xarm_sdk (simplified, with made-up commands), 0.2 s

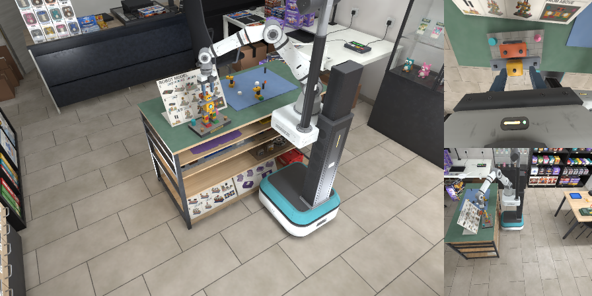R 382 508 243, 0 0 -100, 16 -99 0, 48. Base. Camera -994 1189 1120, 66 -36 -65, -51 -86 -4
arm.set_servo_cartesian([382.2, 508.2, 243.1, -179.8, 0.2, 9.4])
arm.set_gripper_position(374)
base.move(0.0, 0.0, 0.0)

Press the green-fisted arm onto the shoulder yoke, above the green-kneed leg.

arm.set_servo_cartesian([392.2, 463.0, 263.6, -179.8, 0.2, 18.1])
base.move(0.2, 0.0, 0.0)
